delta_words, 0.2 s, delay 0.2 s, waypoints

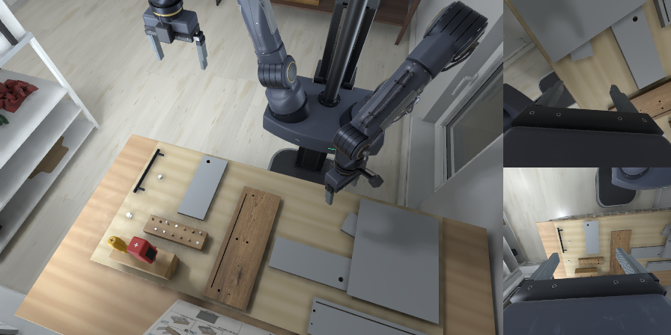R -184 494 609, 0 100 0, 95 0 -30, 110. L 258 801 386, 11 99 -11, -81 3 -59, 90. Base. Camera 988, -1 86 51, 100 2 0

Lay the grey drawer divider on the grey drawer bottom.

R up 1 away 1 tipaway 0 L right 28 down 48 near 15 tipnear 2 ccw 9 tipright 1 B501499500
